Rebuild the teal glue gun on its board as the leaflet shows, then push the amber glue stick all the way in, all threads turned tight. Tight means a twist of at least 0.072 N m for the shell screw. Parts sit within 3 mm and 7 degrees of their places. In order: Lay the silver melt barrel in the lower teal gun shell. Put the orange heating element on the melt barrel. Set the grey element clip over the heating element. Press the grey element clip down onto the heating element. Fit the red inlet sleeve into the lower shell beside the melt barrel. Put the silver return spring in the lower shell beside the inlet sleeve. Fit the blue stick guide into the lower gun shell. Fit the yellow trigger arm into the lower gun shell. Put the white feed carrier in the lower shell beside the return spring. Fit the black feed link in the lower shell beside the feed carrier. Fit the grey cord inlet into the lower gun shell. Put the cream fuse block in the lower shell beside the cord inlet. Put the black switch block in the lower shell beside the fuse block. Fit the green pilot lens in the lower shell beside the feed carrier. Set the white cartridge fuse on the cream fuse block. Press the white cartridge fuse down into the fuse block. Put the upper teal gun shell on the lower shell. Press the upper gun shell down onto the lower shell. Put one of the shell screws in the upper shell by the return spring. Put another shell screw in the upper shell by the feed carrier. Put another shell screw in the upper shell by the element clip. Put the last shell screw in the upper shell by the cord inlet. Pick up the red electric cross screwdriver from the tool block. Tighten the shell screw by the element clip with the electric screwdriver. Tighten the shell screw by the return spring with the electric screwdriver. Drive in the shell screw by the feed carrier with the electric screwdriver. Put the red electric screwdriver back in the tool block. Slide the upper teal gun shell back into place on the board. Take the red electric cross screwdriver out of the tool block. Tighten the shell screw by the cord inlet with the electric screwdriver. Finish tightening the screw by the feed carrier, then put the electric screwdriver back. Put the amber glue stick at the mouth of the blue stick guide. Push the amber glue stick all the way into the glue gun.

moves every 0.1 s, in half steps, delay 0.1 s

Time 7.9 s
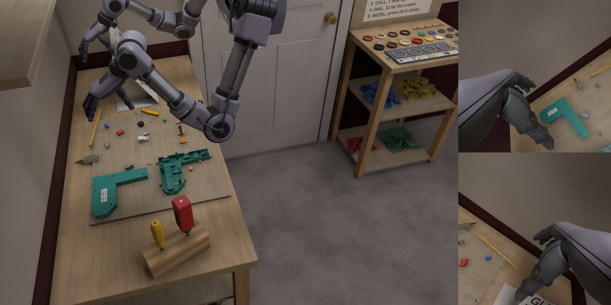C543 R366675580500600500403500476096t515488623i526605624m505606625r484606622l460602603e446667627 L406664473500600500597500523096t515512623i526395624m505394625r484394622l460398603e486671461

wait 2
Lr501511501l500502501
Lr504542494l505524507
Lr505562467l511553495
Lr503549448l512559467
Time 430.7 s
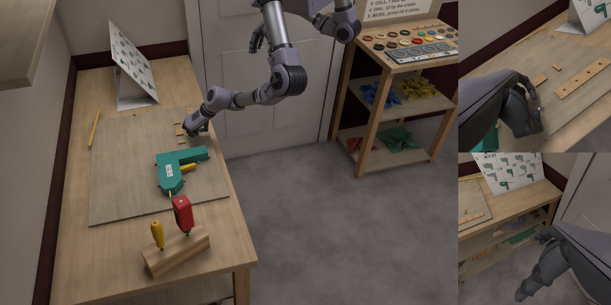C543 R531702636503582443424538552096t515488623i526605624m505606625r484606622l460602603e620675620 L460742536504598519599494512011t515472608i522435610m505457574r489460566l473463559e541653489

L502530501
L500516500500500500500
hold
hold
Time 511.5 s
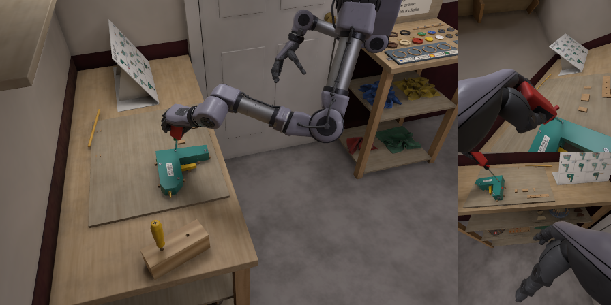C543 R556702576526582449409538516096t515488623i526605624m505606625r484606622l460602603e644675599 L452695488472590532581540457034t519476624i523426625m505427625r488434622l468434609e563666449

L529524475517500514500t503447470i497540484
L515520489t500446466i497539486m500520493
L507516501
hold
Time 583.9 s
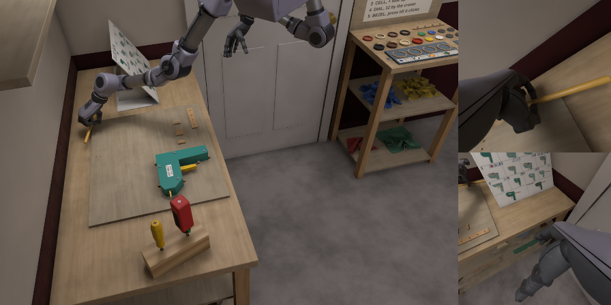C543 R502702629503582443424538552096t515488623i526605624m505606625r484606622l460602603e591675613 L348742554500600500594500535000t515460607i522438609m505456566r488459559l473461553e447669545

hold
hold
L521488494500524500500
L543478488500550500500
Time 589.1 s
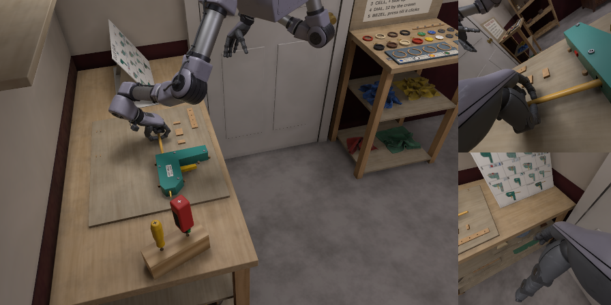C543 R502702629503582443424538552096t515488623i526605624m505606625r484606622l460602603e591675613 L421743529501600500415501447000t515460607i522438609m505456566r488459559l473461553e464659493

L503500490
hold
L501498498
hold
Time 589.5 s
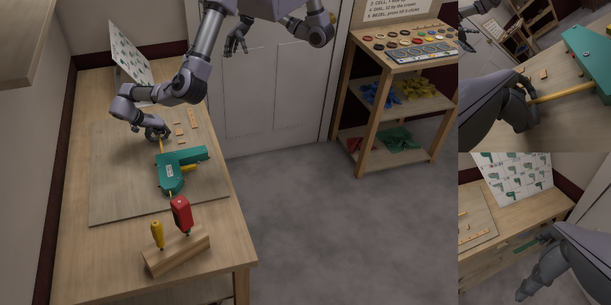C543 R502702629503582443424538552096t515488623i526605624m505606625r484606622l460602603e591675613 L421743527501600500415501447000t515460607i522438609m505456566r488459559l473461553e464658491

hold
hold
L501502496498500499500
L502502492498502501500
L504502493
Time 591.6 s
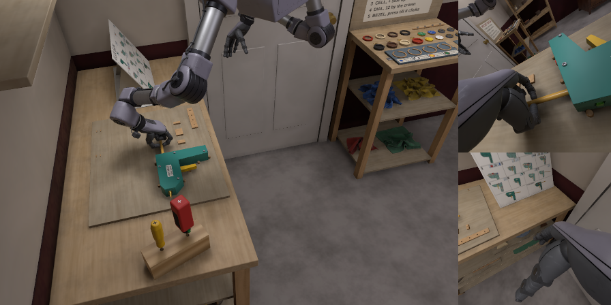C543 R502702629503582443424538552096t515488623i526605624m505606625r484606622l460602603e591675613 L424743518500600499415499447000t515460607i522438609m505456566r488459559l473461553e465653486

L503500490
L503500490
L503500490
L501500490
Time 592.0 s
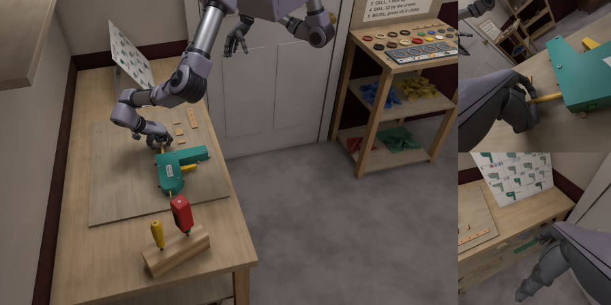C543 R502702629503582443424538552096t515488623i526605624m505606625r484606622l460602603e591675613 L425743516500600499415500447000t515459606i522438610m505456566r488459559l473461553e465651484

L500498492
L502498494
L502500494t501499500i500502499
L502500494
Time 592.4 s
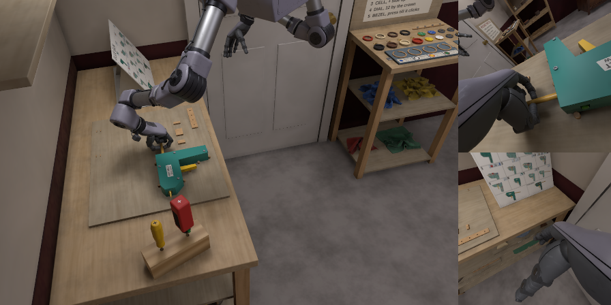C543 R502702629503582443424538552096t515488623i526605624m505606625r484606622l460602603e591675613 L425743514500600499415499447000t515459606i522438610m505456566r488459559l473461553e465650483

L502500494
L502500492
L502500492
L503500490
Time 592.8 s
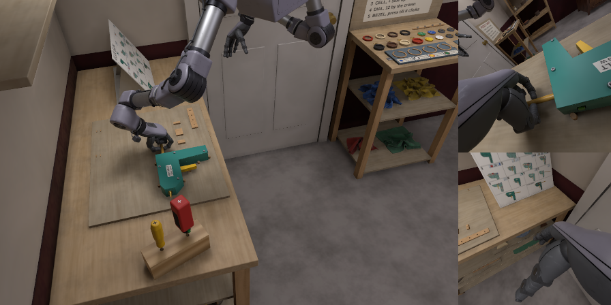C543 R502702629503582443424538552096t515488623i526605624m505606625r484606622l460602603e591675613 L425743513500600499415500447000t515459607i522438610m505456566r488459559l473461553e465649482

L503500488
L501500488
L501500490i500503499
L503500490
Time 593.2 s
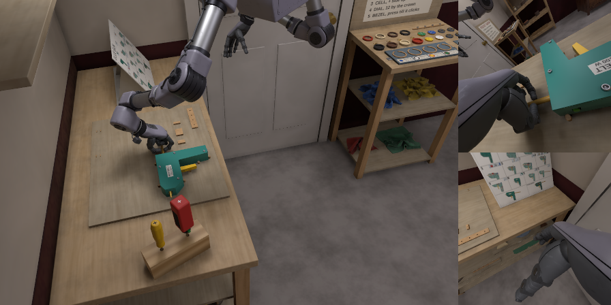C543 R502702629503582443424538552096t515488623i526605624m505606625r484606622l460602603e591675613 L426743511500600499415499447000t515459607i522438609m505456566r488459559l473461553e465648481

L503500488
L503500488
L503500490
L502500492
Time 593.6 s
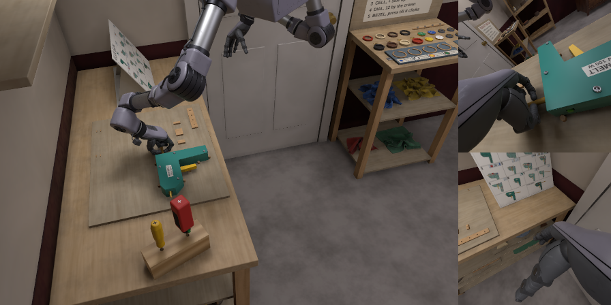C543 R502702629503582443424538552096t515488623i526605624m505606625r484606622l460602603e591675613 L427743509500600499415500447000t515460607i522439609m505456566r488459559l473461553e464647481

L502500494
L502500494
L500500494
L500500494
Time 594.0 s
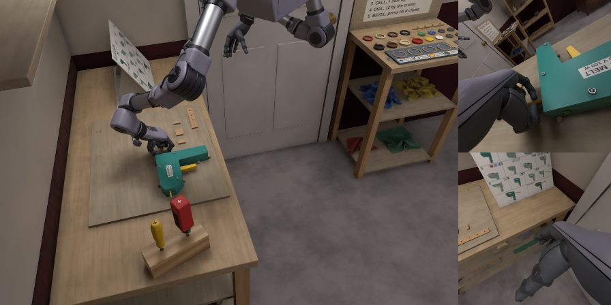C543 R502702629503582443424538552096t515488623i526605624m505606625r484606622l460602603e591675613 L427743507500600499415499447000t515460607i522439609m505456566r488459559l473461553e464646480

L502500494
L502500494
L500500500
hold
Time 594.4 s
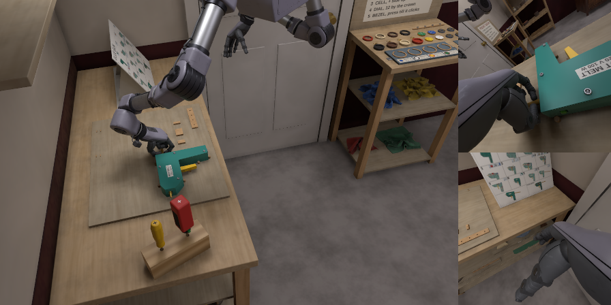C543 R502702629503582443424538552096t515488623i526605624m505606625r484606622l460602603e591675613 L427743506500600499415499447000t515460607i522439609m505456566r488459559l473461553e464645480

hold
hold
hold
hold
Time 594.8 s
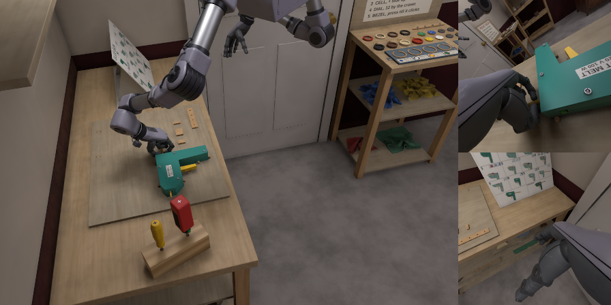C543 R502702629503582443424538552096t515488623i526605624m505606625r484606622l460602603e591675613 L427743506500600498415499447000t515460607i522439609m505456566r488459559l473461553e464646480

hold
hold
Li500501499
Lt500499500i500501500
Lt500501500i500499500
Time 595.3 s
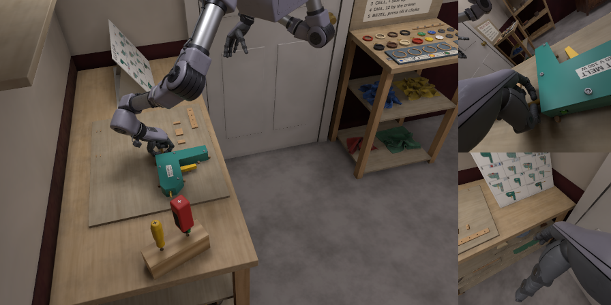C543 R502702629503582443424538552096t515488623i526605624m505606625r484606622l460602603e591675613 L427743507500600499415499447000t515460607i522439609m505456566r488459559l473461553e464646480

hold
Lt500502500i500498500
Lt500502500i500498500
Lt500508500i500496500m500500503r500501503l500501502
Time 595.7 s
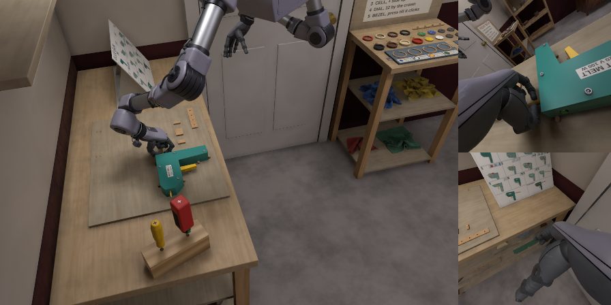C543 R502702629503582443424538552096t515488623i526605624m505606625r484606622l460602603e591675613 L427743507500600499415499447000t515461607i522438609m505456566r488459559l473461553e464646480

Lt500511501i501494500m500500505r500501505l500501504
Lt500510501m500500506r500501505l500501505
Li500499500
Lm500500503r500500502l500500502
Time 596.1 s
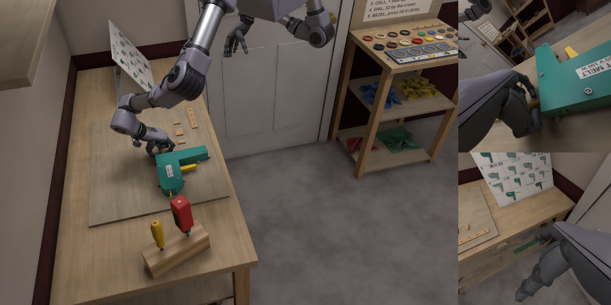C543 R502702629503582443424538552096t515488623i526605624m505606625r484606622l460602603e591675613 L427743507500600499415499447012t515471608i523432609m505456571r489460564l473462557e464646480

hold
Li500501500
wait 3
L500496500
L500490500
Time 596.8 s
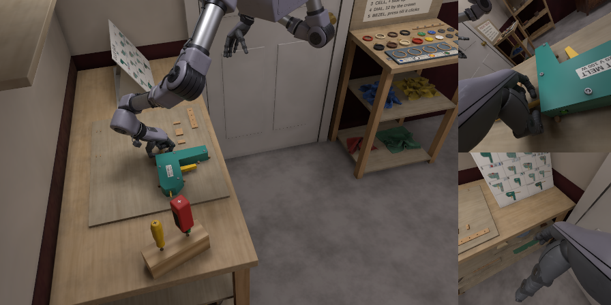C543 R502702629503582443424538552096t515488623i526605624m505606625r484606622l460602603e591675613 L427743507500600499415499447013t515474608i523434609m505456574r489460566l473462559e464646480

L500484500
L500482500
L499470502501502498500
L497446503500508494500
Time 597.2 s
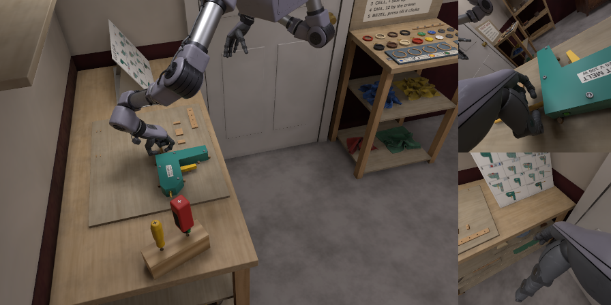C543 R502702629503582443424538552096t515488623i526605624m505606625r484606622l460602603e591675613 L427740507500600499415500448013t515474608i523434609m505456574r489460566l473462559e463642478

L477430508501512498500
L439434509501508511500
L430442517501502517500
L474438532503496509500
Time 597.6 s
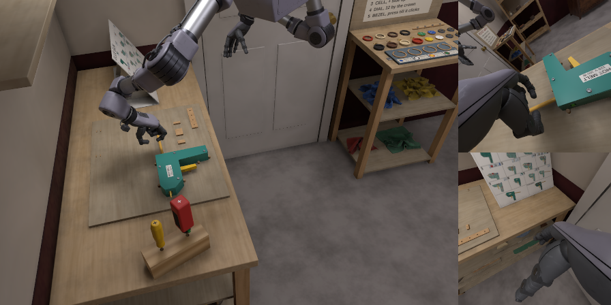C543 R502702629503582443424538552096t515488623i526605624m505606625r484606622l460602603e591675613 L419726508497600498412496453013t515474608i523434609m505456574r489460566l473462559e455628474

L522442540503494497500
L544466534499492489500
L545488524499492489500
L531498509
